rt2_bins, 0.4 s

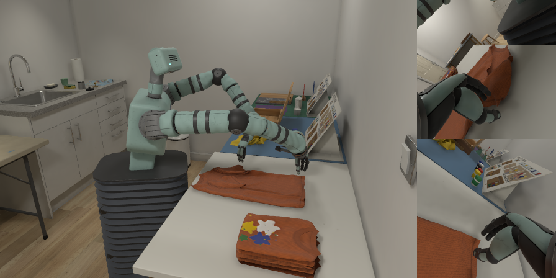R 701 -171 51, 2 3 -100, 72 69 4, 28, tips 12 19 104, 18 60 106, 3 59 105. L 466 -8 53, -2 -5 -100, 51 86 -6, 32, tips 13 -17 105, 17 -62 106, 3 -62 105. Base. Camera 197 -1400 690, 7 93 -35, 100 -9 -3

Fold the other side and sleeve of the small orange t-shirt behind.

0 138 142 119 126 128 135 166 128 128 128 128 128 128 128 128 128 125 126 124 132 127 113 153 128 128 128 128 128 128 128 128 128 128 128 128
